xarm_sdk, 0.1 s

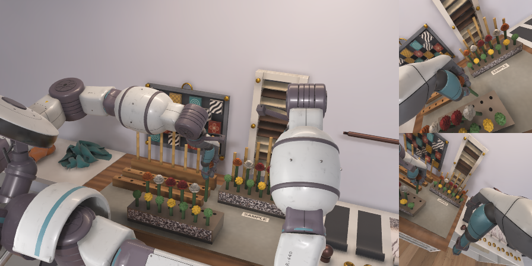R 488 -627 370, 0 0 -100, 100 0 0, 119, tips 21 -14 152, 30 130 154, 6 130 155. L 645 -338 208, -1 0 -100, -100 0 1, 0, tips 22 -50 152, 34 -71 155, 8 -65 153. Base. Camera -540 -725 860, 87 31 -38, 36 -93 5
right.set_servo_cartesian([487.9, -627.1, 370.3, -180.0, 0.0, 90.0])
right.set_gripper_position(850)
right.move_thumb(21.3, -13.6, 151.9)
right.move_index(29.9, 129.6, 153.6)
right.move_middle(5.7, 130.3, 154.5)
left.set_servo_cartesian([644.8, -337.6, 207.6, 179.5, 0.0, -89.9])
left.set_gripper_position(0)
left.move_thumb(21.6, -50.2, 152.2)
left.move_index(33.6, -70.8, 154.6)
left.move_middle(8.3, -64.6, 153.4)
base.move(0.0, 0.0, 0.0)

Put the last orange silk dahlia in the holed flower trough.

right.set_servo_cartesian([488.0, -627.1, 370.1, -180.0, 0.0, 90.0])
left.set_servo_cartesian([606.3, -355.8, 204.6, 179.0, -0.1, -90.6])
left.move_thumb(22.4, -54.5, 151.3)
left.move_index(32.7, -67.5, 153.1)
left.move_middle(8.3, -63.4, 152.9)
base.move(0.0, 0.1, 0.0)
